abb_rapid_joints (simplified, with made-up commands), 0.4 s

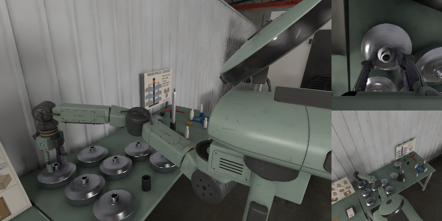R joints 14 107 -95 54 -73 96 26, 864 156 72, 0 0 -100, 25 -97 0, 48. Torso joints 602. Base. Camera 120 492 568, 48 -81 -33, -86 -51 2
MoveAbsJ [14.1,106.7,-94.9,54.2,-73.4,95.7,25.8], v10, fine, tool0;
g_MoveTo 48.0;
Set_torso [602.2];
Set_base [0.0,0.0,0.0];

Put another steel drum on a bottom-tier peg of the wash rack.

MoveAbsJ [14.0,106.7,-95.0,54.1,-73.4,95.8,25.8], v10, fine, tool0;
g_MoveTo 15.4;
